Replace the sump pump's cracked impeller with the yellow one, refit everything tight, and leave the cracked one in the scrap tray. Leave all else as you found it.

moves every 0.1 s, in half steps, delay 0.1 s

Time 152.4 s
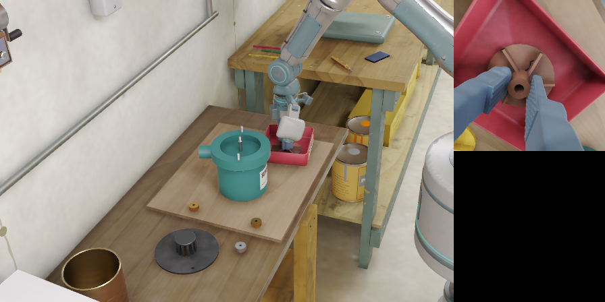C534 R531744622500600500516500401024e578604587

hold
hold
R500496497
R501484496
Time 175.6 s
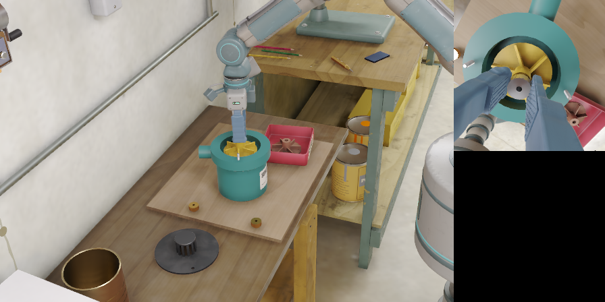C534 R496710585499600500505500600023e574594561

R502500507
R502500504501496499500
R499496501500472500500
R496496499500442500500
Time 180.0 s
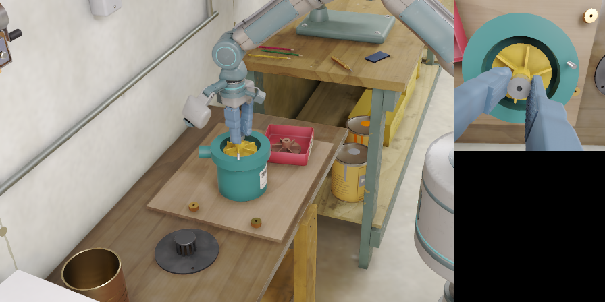C534 R494710580500600499421499438023e573595559

R496498510504618498500
R499498510504620498500
R501498511504620498500
R503498511503618497500
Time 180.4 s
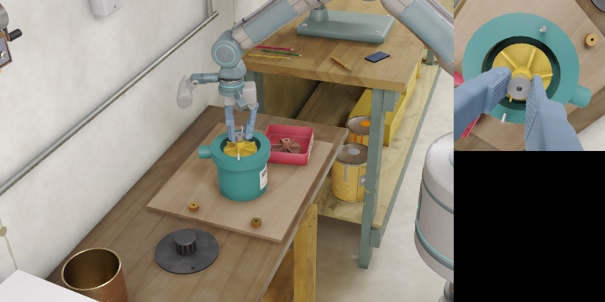C534 R493710582499600499400499509023e572595560

R508498510503618497500
R509498508503620497500
R510498507501620496500
R512498505501616496500
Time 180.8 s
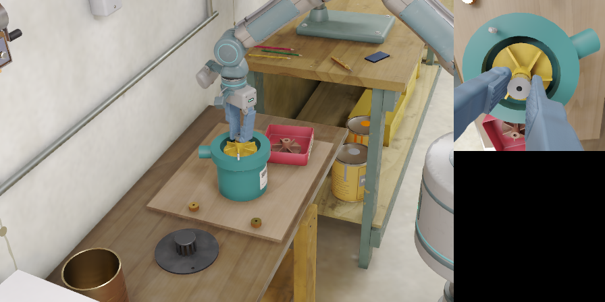C534 R495710584498600500450499587023e574595561

R511498502501600496500
R510498501500578497500
R506498500500544497500
R503498500500516497500
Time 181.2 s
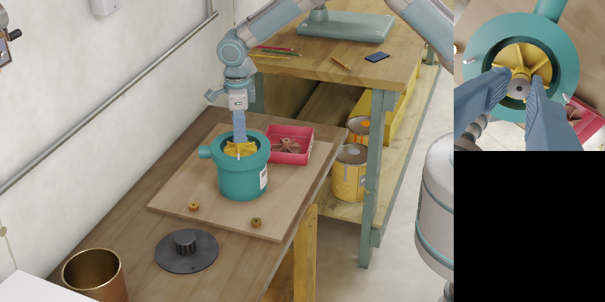C534 R496710585499600500503500600023e574594561

hold
R500498500499500499500
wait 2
R500496503499500499510
R500496506499500499507
hold
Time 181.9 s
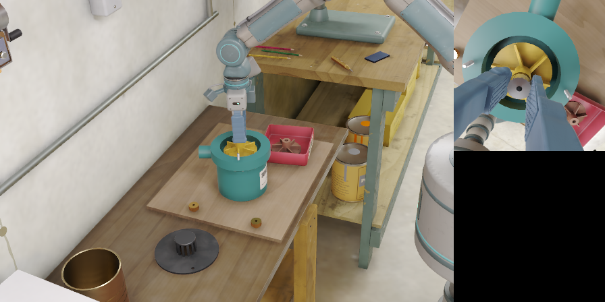C534 R496710585500600500506500600023e574594561

R500496506499494499500
R500498500500470500500
R496498499500442500500
R493498496500412500500
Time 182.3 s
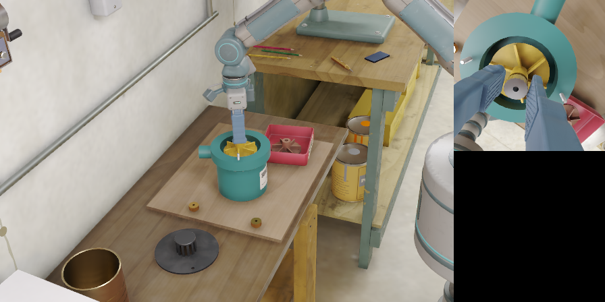C534 R495710585500600500485500599030e573595561

R490498496500392500500
R488496492499382501500
R491496489497380500500
R496496486497380500500
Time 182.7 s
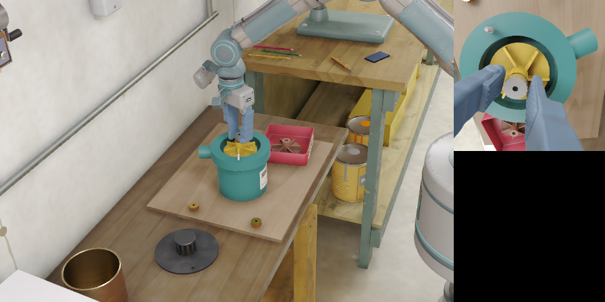C534 R493710584500600500418500557030e572596561

R498498485499382501500
R501496484499382501500
R503496484500380500500
R508496485500380500500
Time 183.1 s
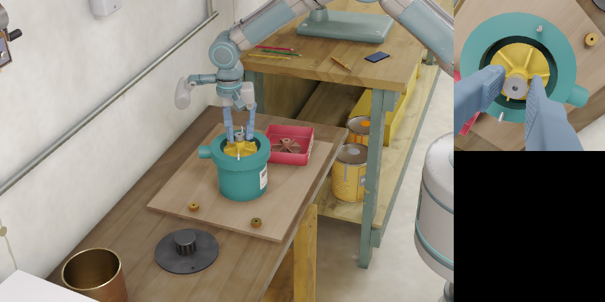C534 R492710581500600500401500486030e572596560

R511498488497382500500
R512498489497382500500
R515496492497380500500
R517496493499380501500
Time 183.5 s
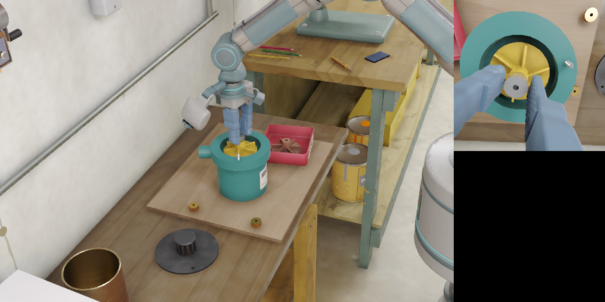C534 R494710578500600500455500411030e573594558

R518496498500382500500
R518498500499382499500
R519496503499380499500
R517498508499380499500
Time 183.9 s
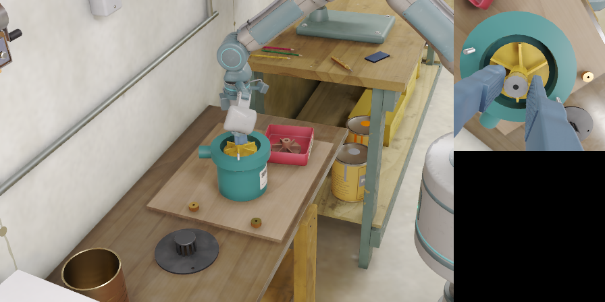C534 R497709578500600500539500408030e575592558

R516496509500382500500
R512498514500382500500
R509496514499384499500
R506498514499400499500
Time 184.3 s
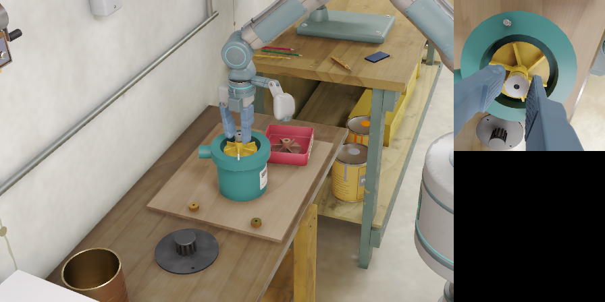C534 R500709580499600500591501459030e576591558

R502498510500422500470
R500498506500456500500
R499496501500484500500
hold
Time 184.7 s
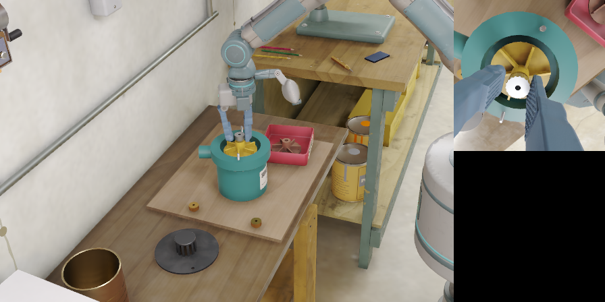C534 R499709582500600500600500505025e576592560

R501498499501504501500
R501498496501528501500
R501498493500558503500
R500498492500588503500
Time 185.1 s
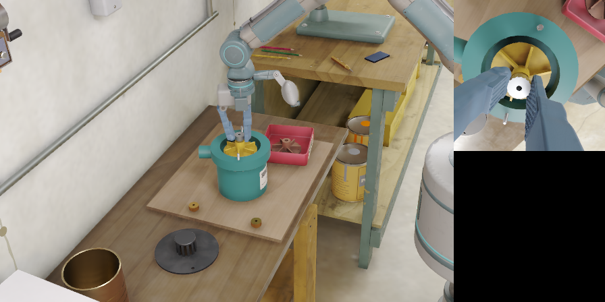C534 R499709581501600500599499484024e576592559

R497498489501608501500
R495498490501618501500
R492498490500620503500
R493498493500618503500
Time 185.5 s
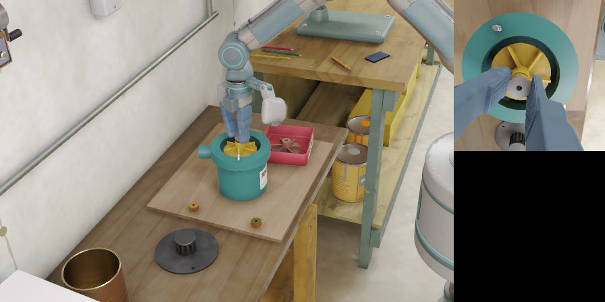C534 R498710579501600500565500424024e575592558

R490498496501618501500
R490498499503620503500
R490498502503620503500
R492498503503618503500
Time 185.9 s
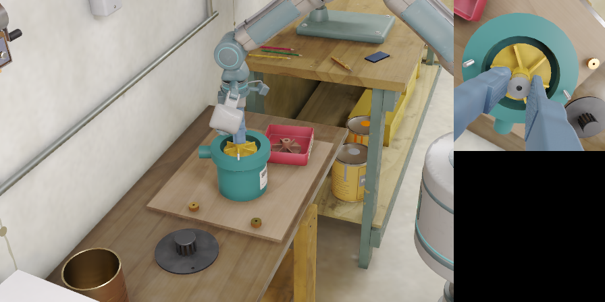C534 R496710579501600499485499401024e574594558

R492498506504618501500
R493498507504620501500
R495498509506620500500
R498498511504618498500
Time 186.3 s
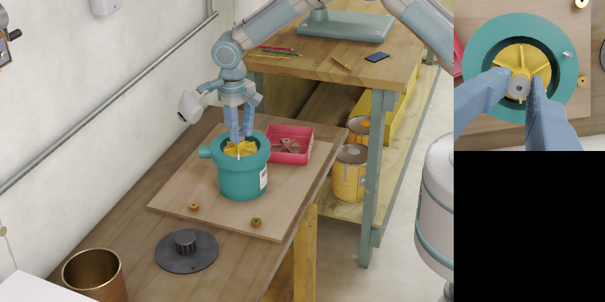C534 R494710580500600498415499447024e573595559

R501498511504618498500
R503498511504620498500
R505498510503620497500
R508498510503620497500
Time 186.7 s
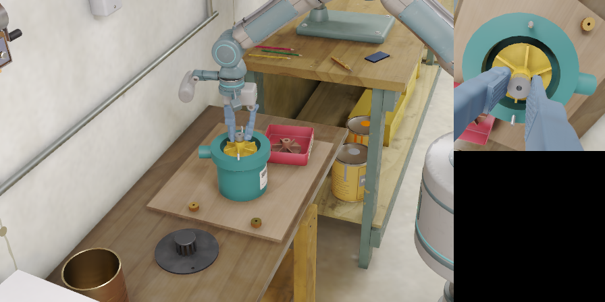C534 R493710583498600499408499540024e573595561

R509498508501618496500
R510498507501618496500
R513498504500616497500
R511498502500602497500
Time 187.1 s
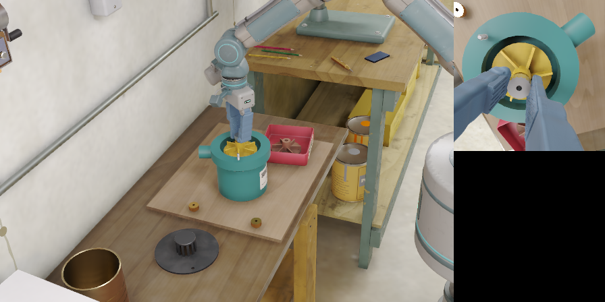C534 R495710585499600500469499595024e574594561

R508498500500578497500
R506498500499544499500
R503498500499518499500
hold
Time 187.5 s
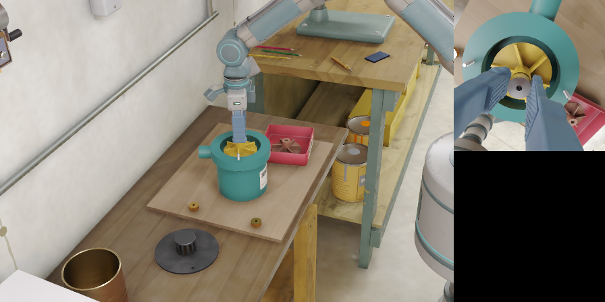C534 R496710585499600501505499600024e574594561

hold
R501498501499498499510
R502498504499498499507
hold
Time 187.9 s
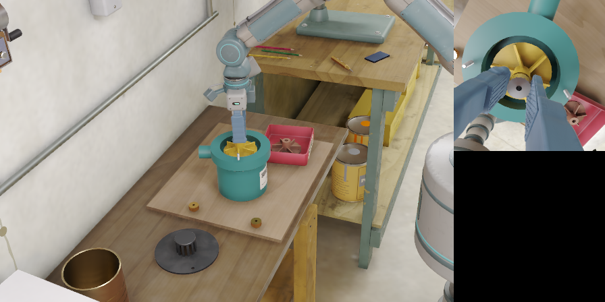C534 R496710585500600501506499600034e574594561

R501496501500496500500
R500496500500472500500
R496496499499442501500
R491498498497410500500
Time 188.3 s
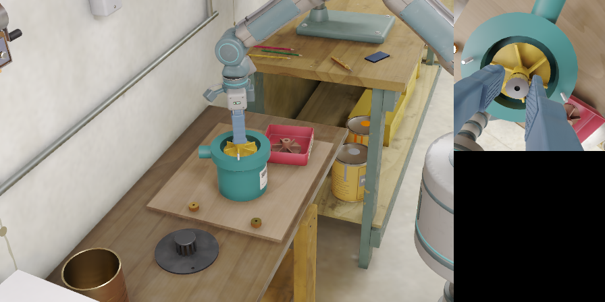C534 R496710585500600500486500599031e574595561

R488498495500392500500
R488498492500382500500
R491496489499380501500
R495496488499380501500
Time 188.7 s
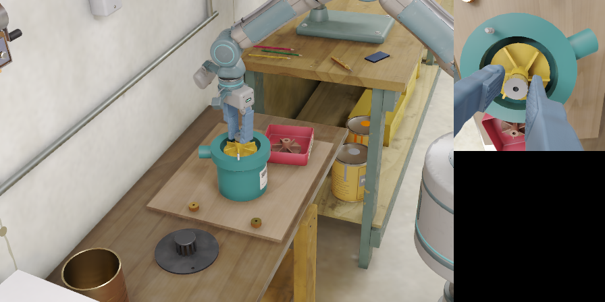C534 R493710584500600500425500566031e572596561

R498498485499382501500
R501498484499382501500
R503498484499380499500
R508496485499380499500
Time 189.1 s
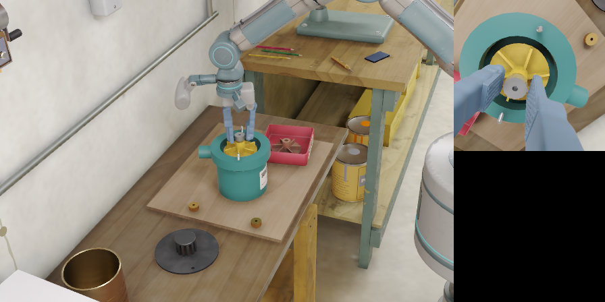C534 R492710581500600500401500486031e572596560

R509496487497382500500
R514496491499382501500
R515496492499380501500
R517498493499380499500
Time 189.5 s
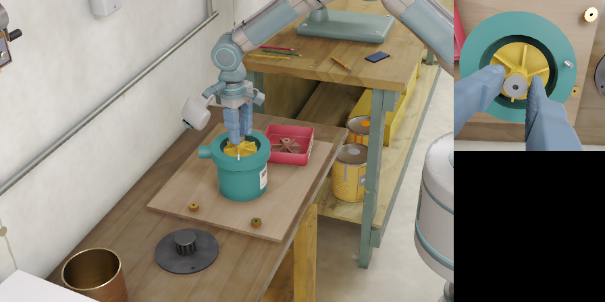C534 R494710579500600501446500416031e573595558

R518498498499382499500
R518498500499382499500
R519496503497380500500
R516496506497380500500
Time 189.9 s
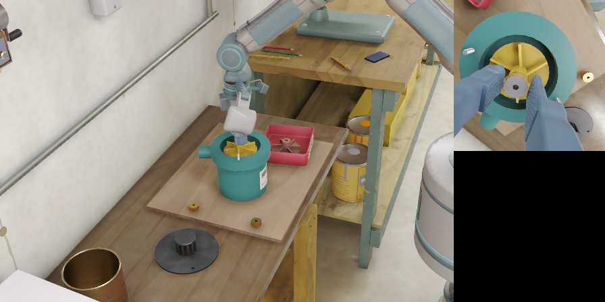C534 R497710578500600500539500408031e575592558

R515498511500382500500
R513498512500382500500
R511498515500384500500
R506498514500400500500
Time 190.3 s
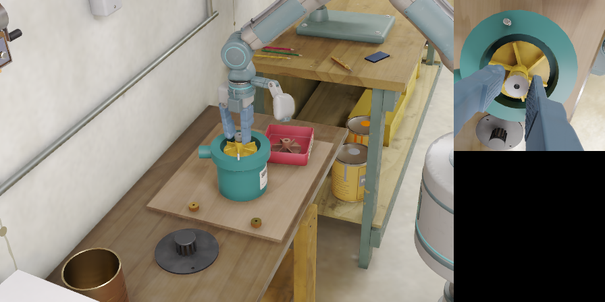C534 R499710580500600500591500459031e576592558

R502498510500422500469
R499496504500456500500
R499496501500484500500
hold
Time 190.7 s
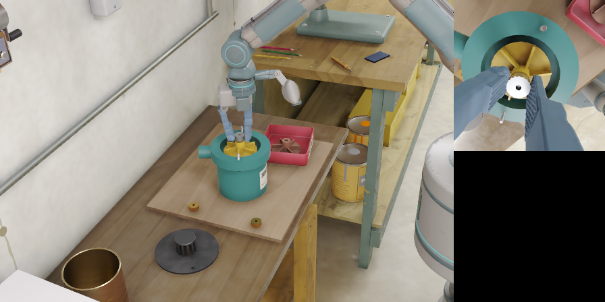C534 R499710582500600500600500505025e576592560

R500498500500506500500
R500498497501528501500
R500498494501556501500
R500498492501586501500
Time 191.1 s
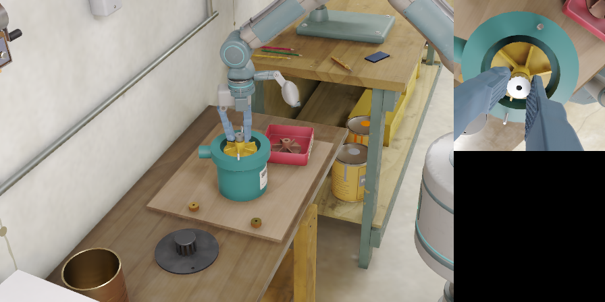C534 R499710581500600500599500485024e576592559

R498498490501606501500
R495498490501616501500
R494498492501618501500
R493498493501616501500
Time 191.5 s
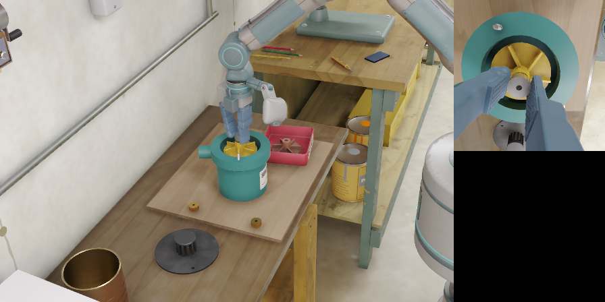C534 R498710579501600500567500425024e575592558

R491498495501616501500
R491498498501616501500
R492498500501618501500
R492498503504618501500
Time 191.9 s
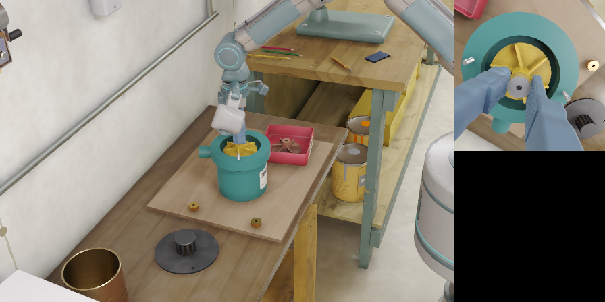C534 R495710579500600499478499402024e573594559

R493498505504616501500
R495498506503616500500
R496498507503614500500
R499498507504598498500
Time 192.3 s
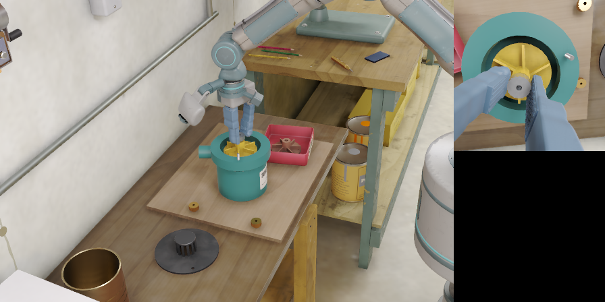C534 R493710580499600499413499450024e573595559

R500498506504576498500
R500498503504544498500
R503498500501518499500
R501498499
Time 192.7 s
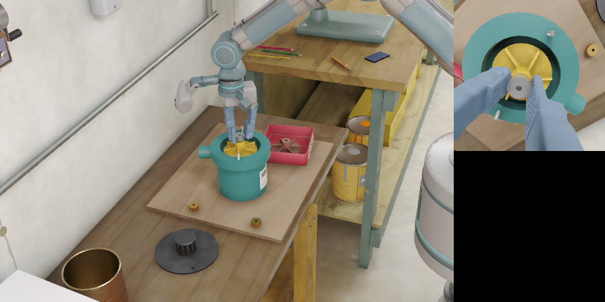C534 R493710581499600500401499483024e572595560

R501498499501502499500
hold
hold
R501498501501526499500
R502498504501550499500
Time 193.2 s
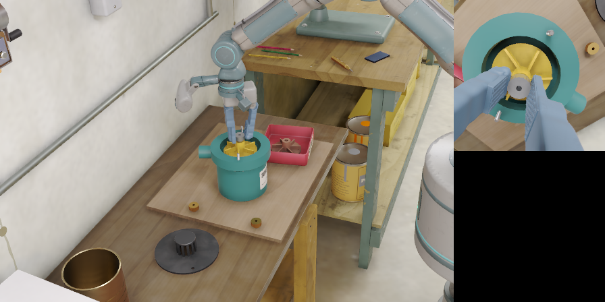C534 R493710581500600500401499485024e572596560

R502498507501560499500
R502498507501558499500
R502498504501540499500
hold
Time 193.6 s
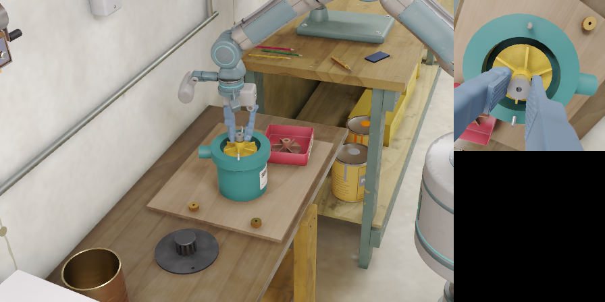C534 R493710582500600500403500524023e572596560

hold
R501498501
R500498503500504500510
R497498503500504500507
R497498503
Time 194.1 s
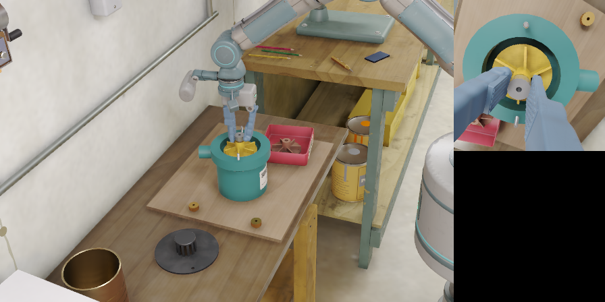C534 R493710582500600500404500526024e572596560

hold
R503494500
R503478500
R501462496501496501534
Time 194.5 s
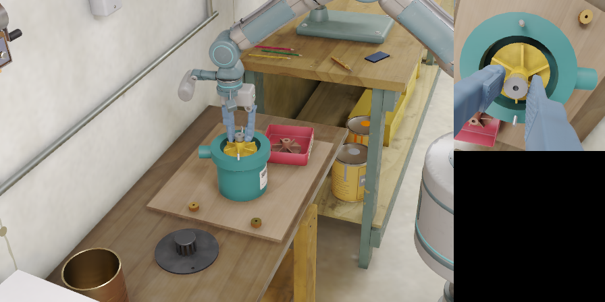C534 R492709583500600500404500528030e572596560

R493452475503476506500
R482454449503452511500
R470468419504434514500
R465482401505426515500
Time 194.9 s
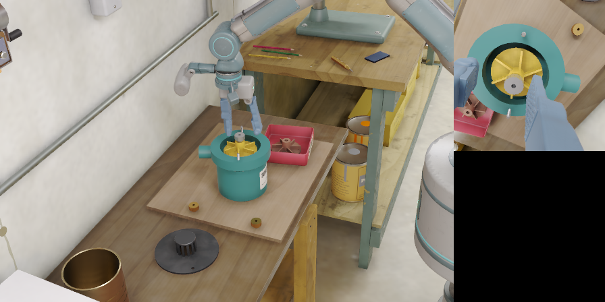C534 R490702578496600501401496511064e575592557

R460492392507424517500
R462494390507424517500
R462496390507424517500
R463502391507424517500
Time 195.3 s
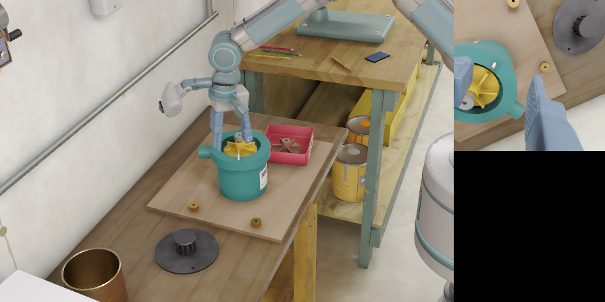C534 R482700556484599501410486458064e576590547

R462516393510422519500
R463530397511420521500
R467550405512418522500
R472566418513418525500
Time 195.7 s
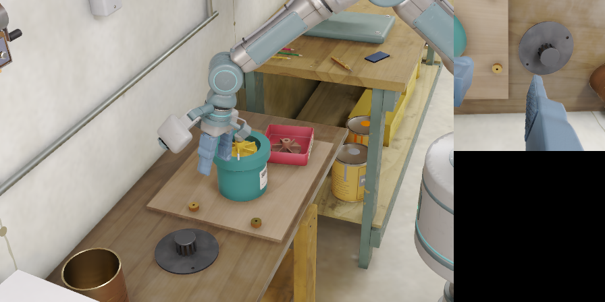C534 R474703533472596497449482416064e574591538

R477586436516422528500
R483594453516430528500
R491592471514444523500
R496582486511456518500
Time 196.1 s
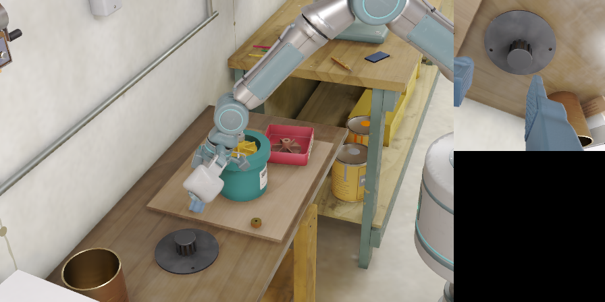C534 R468719519460591489505490401064e567599533

R498564496509468514500
R500546500506478511500
R501526501503486508500
R504510501502494504500
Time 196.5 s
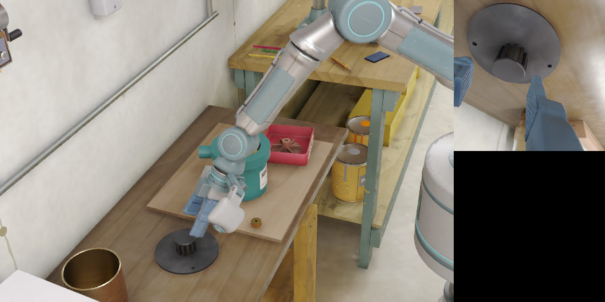C534 R467734517454587485530499405064e561607532

hold
R503496500
hold
hold
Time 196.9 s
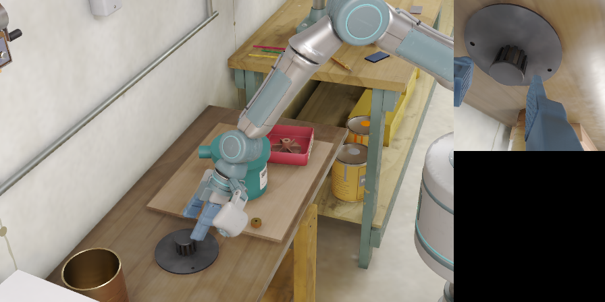C534 R467736517453587484532500405064e560608532

R497504500
R490518499
R484530497
R480538495
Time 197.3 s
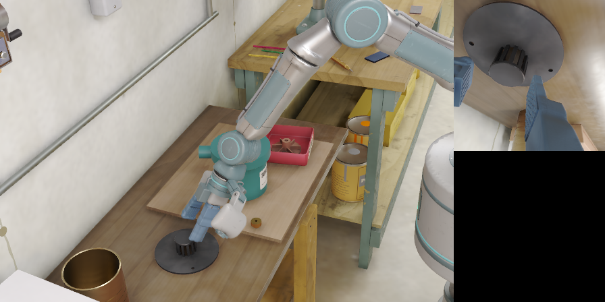C534 R466737516453587484532500405064e559609532

R478534494
R483530495
R489520501
R492512506
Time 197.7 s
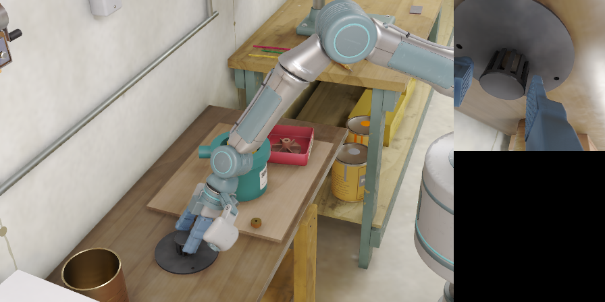C534 R461745515453587484532500405064e555617531

R493504507
hold
R503498503
R504498501500500500460
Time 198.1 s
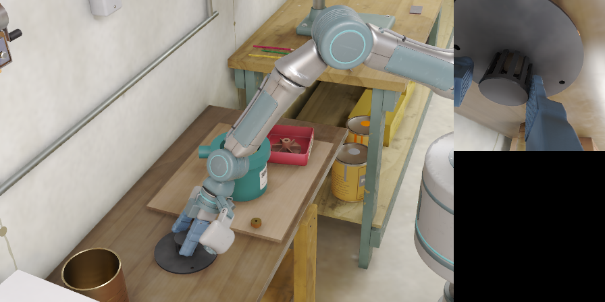C534 R459747516453587484532500405064e553620532

R504498501500500500460
R504496501500500500460
R504496501500500500460
R504496501500500500490
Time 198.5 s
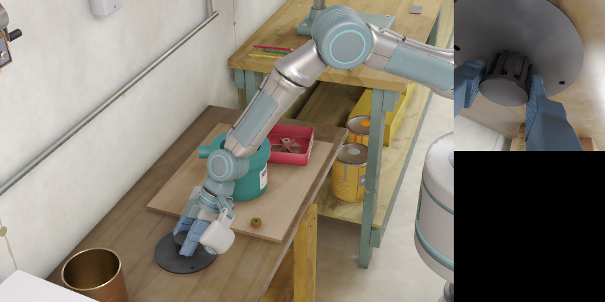C534 R460747516453587484532500405051e553620532

R503498500500500500490
R504498501500500500490
hold
hold
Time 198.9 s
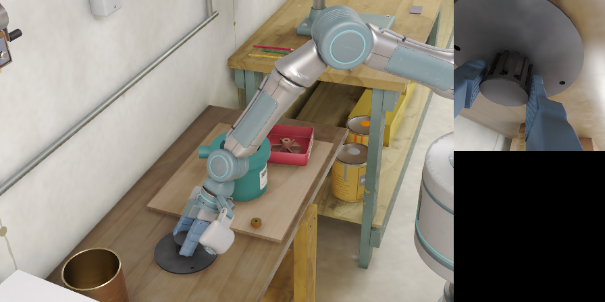C534 R459747516453587484532500405051e553620532

hold
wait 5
R506486503
R506472503
R504450501
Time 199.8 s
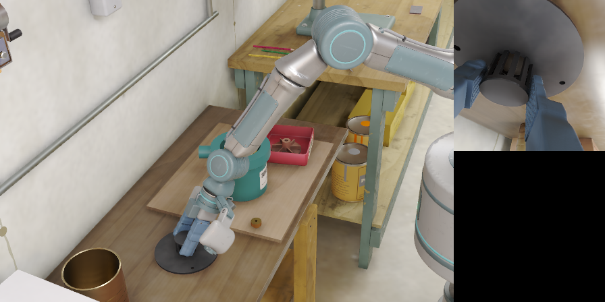C534 R460747516453587484532500405051e554619532

R504432501
R504410501
R504392504
R509384511500502500500
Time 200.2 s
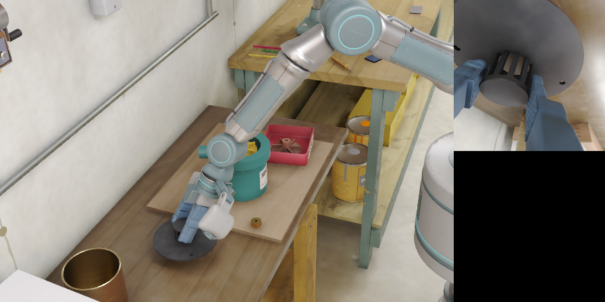C534 R460731516453587484532500405051e561607533

R514386521
R520392534500506500500
R530402551500508500500
R542418567500510500500
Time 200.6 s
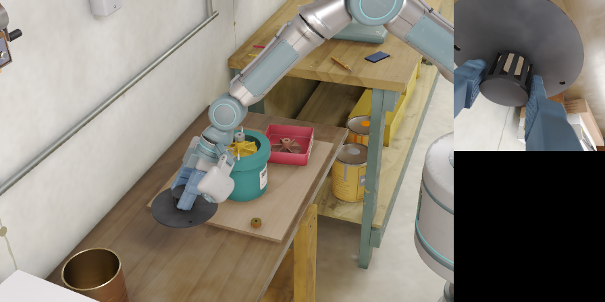C534 R463709521453587485529500404051e572594536

R550438582500512500500
R554458592500514500500
R557474598501516499500
R560488600501518499500
